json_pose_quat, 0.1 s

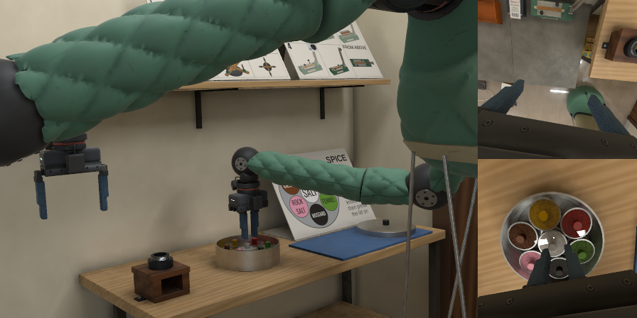R 846 16 902, 0 0 -100, 13 -99 0, 25. L 630 563 1083, 0 0 -100, 0 -100 0, 110. Base. Camera -499 846 1295, 85 -51 -11, -52 -86 -4
{"right": {"position": [0.846, 0.016, 0.902], "rotation": [0.002, 0.998, 0.065, 0.001], "gripper": 0.025}, "left": {"position": [0.630, 0.563, 1.083], "rotation": [0.001, 1.000, 0.000, -0.002], "gripper": 0.110}, "base": [0.000, 0.000, 0.000]}

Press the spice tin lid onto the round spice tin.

{"right": {"position": [0.846, -0.027, 0.919], "rotation": [0.001, 0.998, 0.065, 0.000], "gripper": 0.040}, "left": {"position": [0.630, 0.563, 1.084], "rotation": [0.000, 1.000, 0.000, -0.002]}}
